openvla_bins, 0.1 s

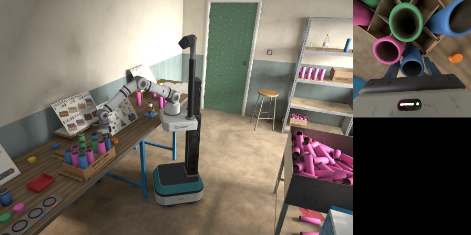R -529 178 1704, -1 90 44, -35 -41 84, 66. Base. Camera 1057, 1 -90 -43

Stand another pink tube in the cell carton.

128 118 124 128 128 128 153 128 128 128
